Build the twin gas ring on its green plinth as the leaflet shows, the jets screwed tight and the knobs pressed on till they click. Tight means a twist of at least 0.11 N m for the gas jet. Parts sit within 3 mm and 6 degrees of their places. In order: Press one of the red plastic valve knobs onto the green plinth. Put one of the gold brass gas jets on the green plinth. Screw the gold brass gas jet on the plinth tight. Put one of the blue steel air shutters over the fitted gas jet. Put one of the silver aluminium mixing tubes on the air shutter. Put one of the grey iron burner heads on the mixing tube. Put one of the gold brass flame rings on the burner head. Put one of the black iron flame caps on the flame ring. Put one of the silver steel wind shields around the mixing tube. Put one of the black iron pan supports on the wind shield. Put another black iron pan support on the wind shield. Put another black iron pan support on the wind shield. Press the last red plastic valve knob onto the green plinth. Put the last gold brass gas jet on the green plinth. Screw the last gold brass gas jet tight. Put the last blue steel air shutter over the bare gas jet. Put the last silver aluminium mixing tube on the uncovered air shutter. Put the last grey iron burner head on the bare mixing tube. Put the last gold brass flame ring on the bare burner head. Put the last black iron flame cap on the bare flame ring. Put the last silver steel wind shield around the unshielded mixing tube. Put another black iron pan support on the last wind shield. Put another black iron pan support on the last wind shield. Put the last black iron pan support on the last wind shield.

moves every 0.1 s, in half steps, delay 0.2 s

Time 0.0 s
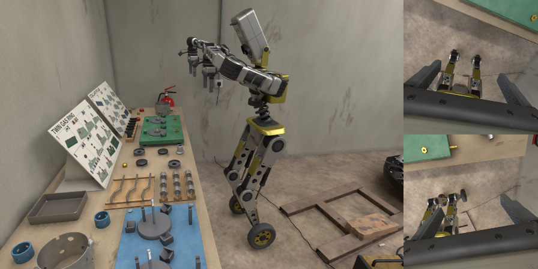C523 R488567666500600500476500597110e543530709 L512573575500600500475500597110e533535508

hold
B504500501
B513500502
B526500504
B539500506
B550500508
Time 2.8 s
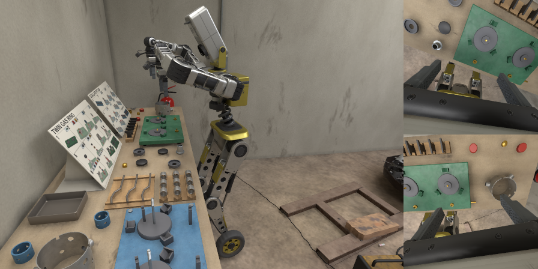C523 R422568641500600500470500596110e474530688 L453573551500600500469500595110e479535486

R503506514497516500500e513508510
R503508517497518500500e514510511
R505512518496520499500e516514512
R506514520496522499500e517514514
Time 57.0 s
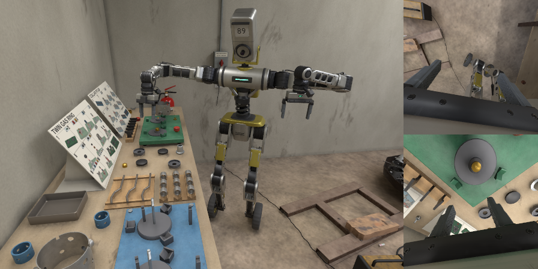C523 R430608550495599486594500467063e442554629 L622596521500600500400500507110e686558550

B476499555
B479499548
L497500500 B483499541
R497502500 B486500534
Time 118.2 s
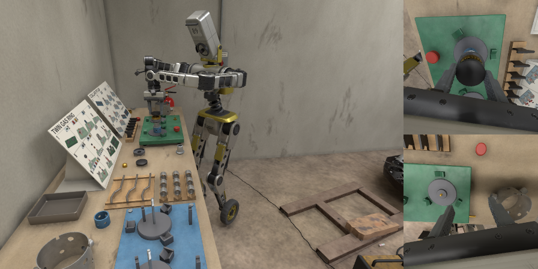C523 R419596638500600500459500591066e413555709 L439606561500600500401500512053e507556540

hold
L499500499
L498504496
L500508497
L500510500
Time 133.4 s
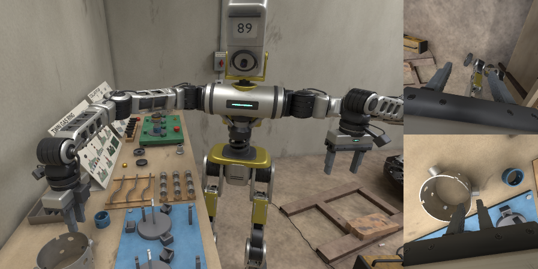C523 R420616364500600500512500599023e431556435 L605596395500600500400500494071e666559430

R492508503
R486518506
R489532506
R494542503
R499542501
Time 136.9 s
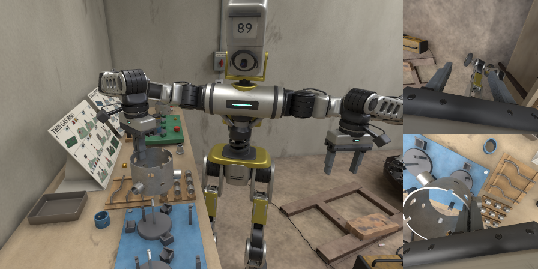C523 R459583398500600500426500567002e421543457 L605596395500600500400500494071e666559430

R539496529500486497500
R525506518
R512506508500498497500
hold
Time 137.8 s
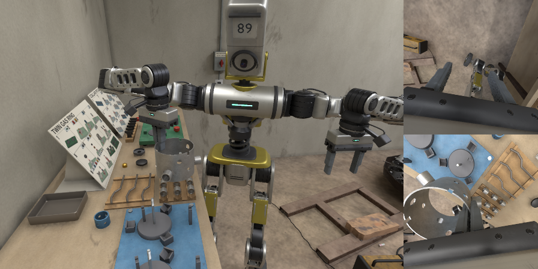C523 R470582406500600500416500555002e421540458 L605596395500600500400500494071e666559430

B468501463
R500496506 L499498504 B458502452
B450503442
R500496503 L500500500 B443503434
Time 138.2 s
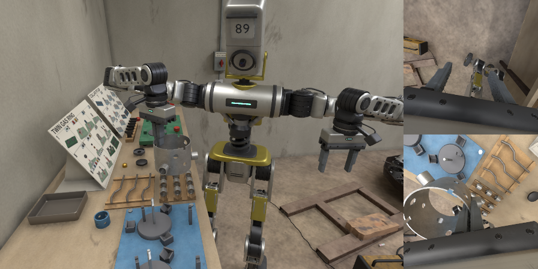C523 R467582419500600500420500560002e422540474 L601596399500600500400500501071e664559430

B438504428
B435504425
R501498501 B434505423
L500500500 B434505423
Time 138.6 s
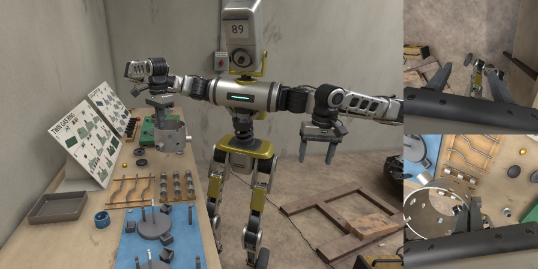C523 R463582458500600500433500574002e430540521 L591596413500600500402500520071e659559431

B436505426
B441504431
L501500499 B447503438
R501498496 B455502447
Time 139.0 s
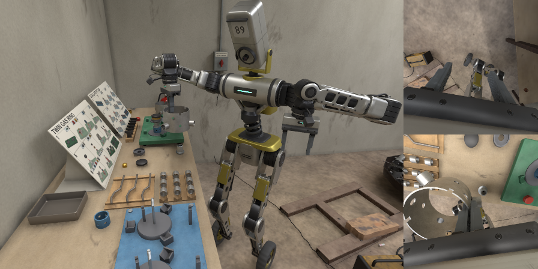C523 R468582499500600500449500586002e451541573 L584596429500600500408500539071e653559433

B464502457
L501500499 B474501469
B484500481
R498498496 B495500492
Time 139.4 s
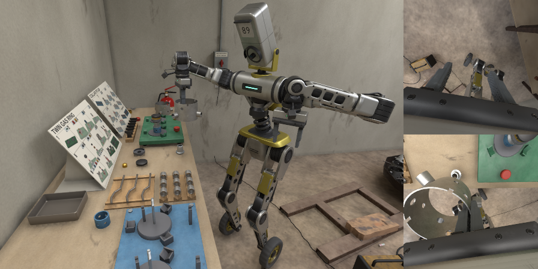C523 R479582534500600500465500594002e472541606 L581595444500600500416500555071e649559435

L500502497 B507500490
L500502497 B518500478
B529499462
L496500502 B537498449
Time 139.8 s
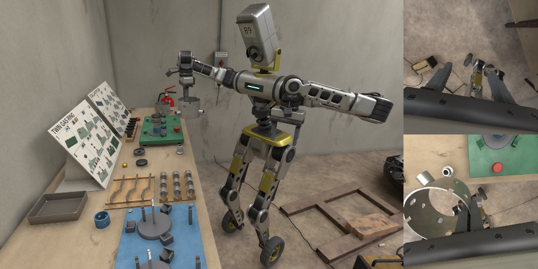C523 R482581542500600500471500596002e477540613 L579595447500600500419500559071e647559435

R497500500 B545497439
R499500501 L497500500 B550497431
B553496427
B553496427
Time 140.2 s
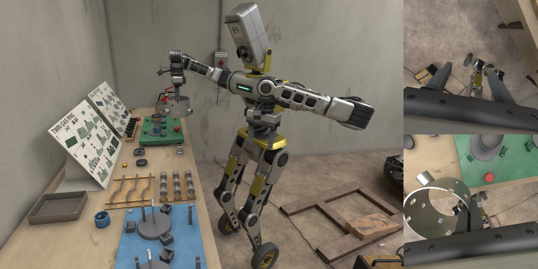C523 R469582549500600500485500599002e474540620 L551596441500600500429500570071e617559419

B552496429
B548497434
B541498443
B533499454
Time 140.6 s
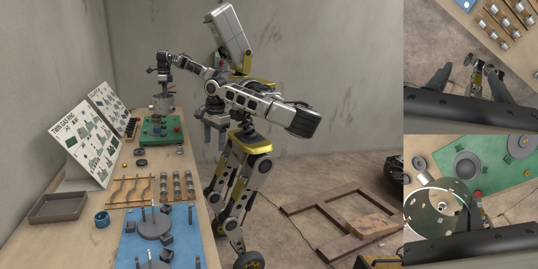C523 R451582563500600500506500600002e472541631 L508596440500600500446500584071e568559404

B524499467
B513499481
R501496499 L504500498
R503496497
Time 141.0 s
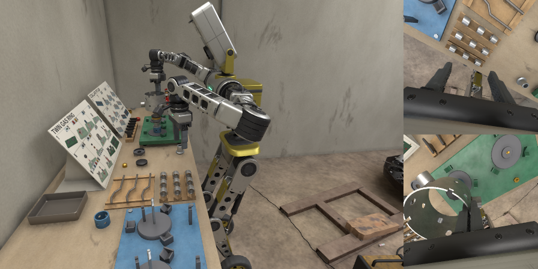C523 R441582575500600500521500598002e472541639 L480596444501600500458500591071e534559400

hold
hold
hold
hold
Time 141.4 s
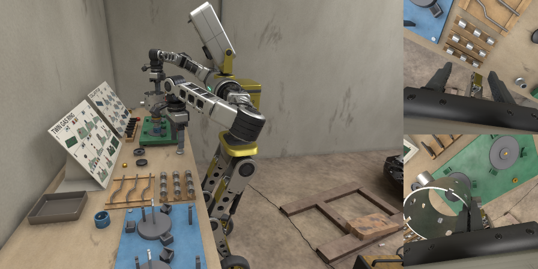C523 R441582575500600500522500598002e472540639 L479595445500600500459500591071e533559401

hold
R501512499
R503532500
R504554501
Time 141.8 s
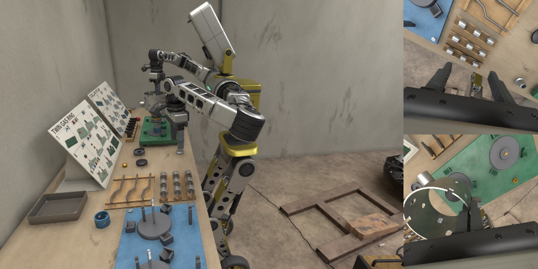C523 R441582575500600500522500598002e472540639 L479596445500600500459500591071e533559401

R503572500
R503586500
R500594500
R500584500e496524499
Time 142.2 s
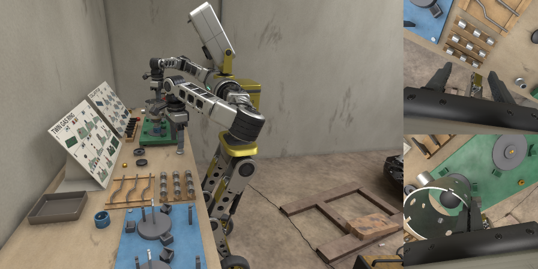C523 R441595575500600500522500598002e472545640 L479596445500600500459500591071e532559401

R500568500
R501548499499498501500
R503532500
R500516500
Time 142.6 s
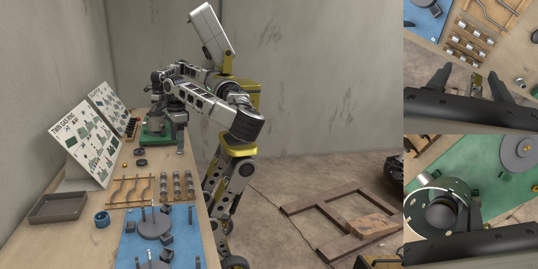C523 R441613575500600500522500598002e471551641 L479596445500600500459500591071e532559401

hold
hold
hold
hold
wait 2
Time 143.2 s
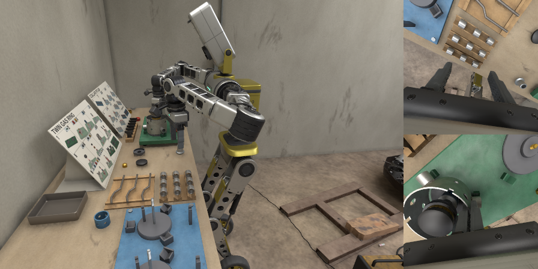C523 R441616575500600500521500598002e470553641 L479596445500600500459500591071e532559401

R501500499
R501504499
R501508501
R500510500
R500510500
R500508500
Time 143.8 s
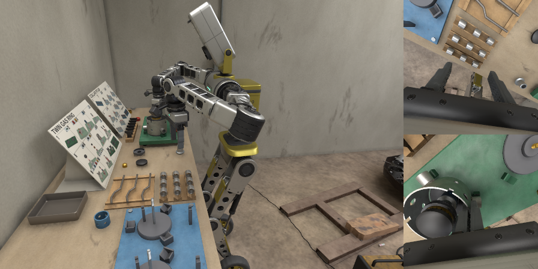C523 R442618575500600500521500598002e470553641 L479596445500600500459500591071e532559401

R500504500
hold
hold
R501502499500502500514
R501502499500500500510
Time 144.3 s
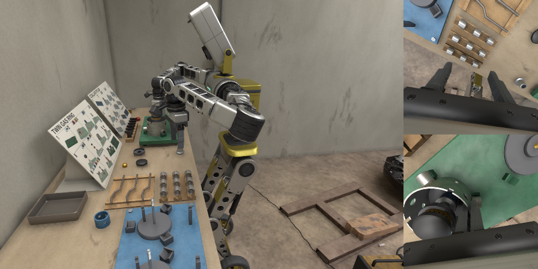C523 R441619575500600500521500598002e470554641 L479596445500600500459500591071e532559401

R500502500500500500500
hold
R500496500
R500482500
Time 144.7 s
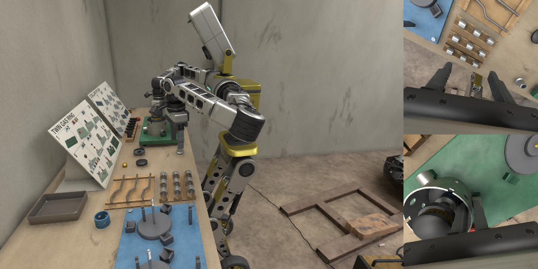C523 R442619575500600500521500598012e470554641 L479596445500600500459500591071e532559401

R499464499
R497444497500504500500
R486436492500514500500
R458446480500534500500
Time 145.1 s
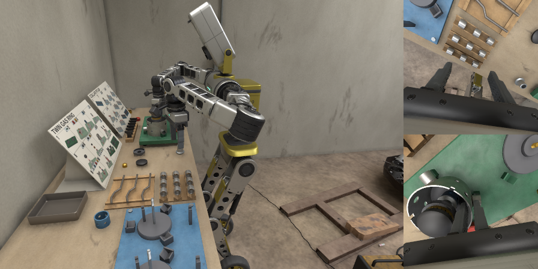C523 R441616575500600500521500598012e470553641 L479596445500600500459500591071e532559401

R437468468500550500540e461474454
R427490464500556500540e456480447
R424504464500558500531e456490445
R425514462500558500500
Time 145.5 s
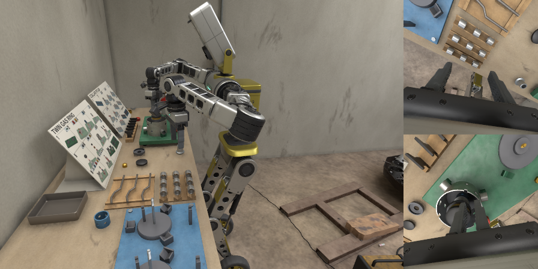C523 R434605571500600500543500590030e466548636 L479596445500600500459500591071e532559401

R425520462500558500500
R427526464500558500500
R428530465500558503500
R434536468500554503500
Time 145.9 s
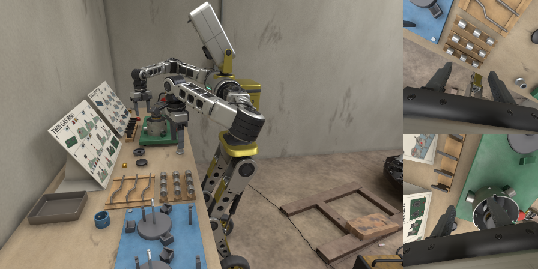C523 R417607563501600500577499564061e457547623 L479596445500600500459500591071e532559401

R444540472499550501500
R457544479499542501500
R470544485501530501500
R484538493501518501500
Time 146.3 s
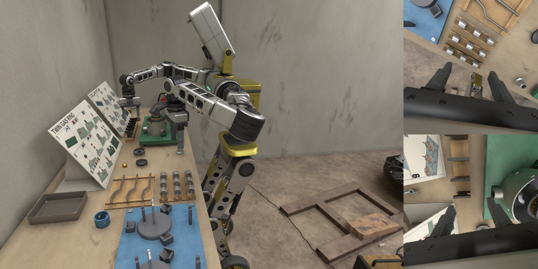C523 R405613557501600500595499533061e450551611 L479596445500600500459500591071e532559401

R491526497
R497514500499502501500
hold
R501500501500500500500
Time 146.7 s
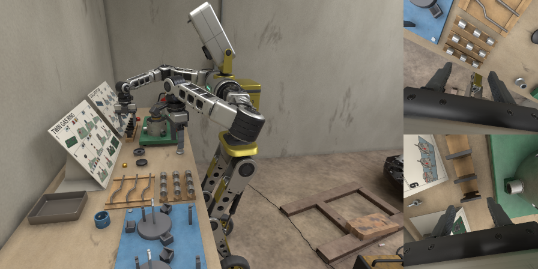C523 R399621554500600500599500513061e448555606 L479596445500600500459500591071e532559401

hold
R501504499
R501514499
R501524499500498500500
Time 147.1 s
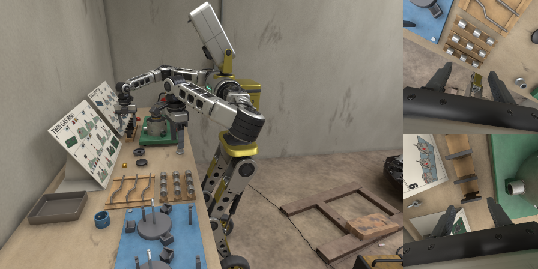C523 R399622554500600500599500513061e448555606 L479596445500600500459500591071e532559401

R500530500
R500528500
R500520500
R500512500
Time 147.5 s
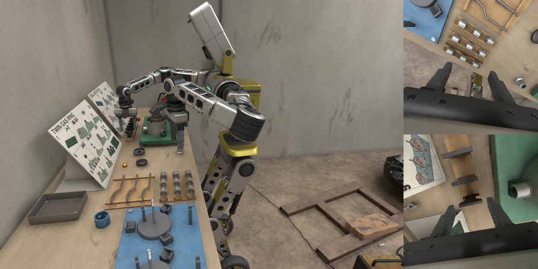C523 R399627554500600500599500514061e448557606 L479596445500600500459500591071e532559401

R500506500
hold
R500500500500500500460
R500500500500500500460
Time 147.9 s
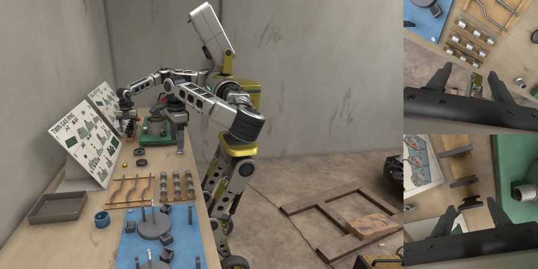C523 R399630554500600500599500514061e447559606 L479596445500600500459500591071e532559401

R500500500500500500460
R500500500500500500490
R500500500500500500490
R500500500500500500490
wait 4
R500486500
R500468500
R500444500e503466503
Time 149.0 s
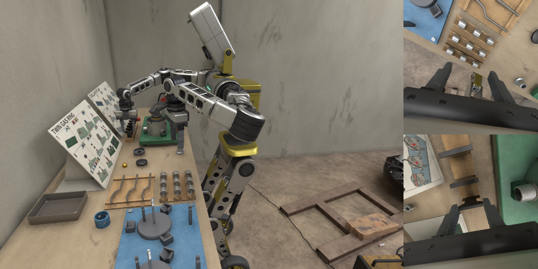C523 R399630554500600500599500514047e447559606 L479596445500600500459500591071e532559401

R504426501
R510408501
R518402504
R533402506
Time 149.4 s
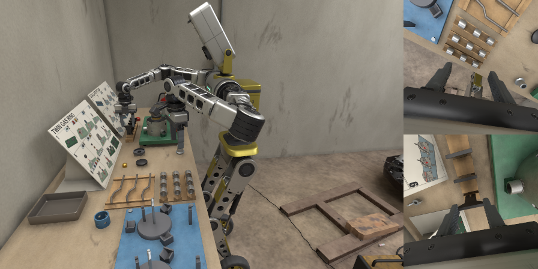C523 R400619554500600500599500514047e448553607 L479596445500600500459500591071e532559401

R548408510
R567422511
R581438513
R594460517e534474551
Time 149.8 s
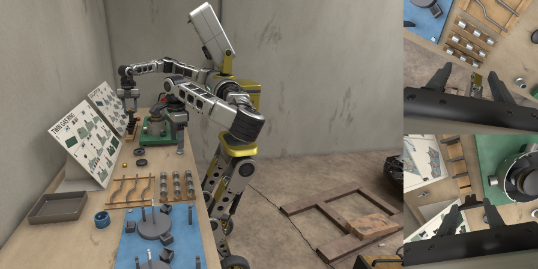C523 R406598555499600500599501514047e452543612 L479596445500600500459500591071e532559401

R601478518e535482553
R604494518e535490550
R605504517
R599514517
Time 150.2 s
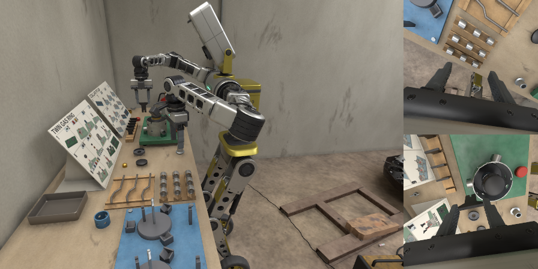C523 R426588559499600500599501514047e459538623 L479596445500600500459500591071e532559401

R590524516
R567534511
R544540506
R521536504
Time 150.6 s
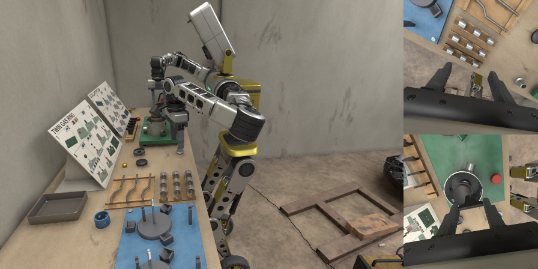C523 R446591563499600500599501514047e466538632 L479596445500600500459500591071e532559401

R507526501
R503514500
hold
hold
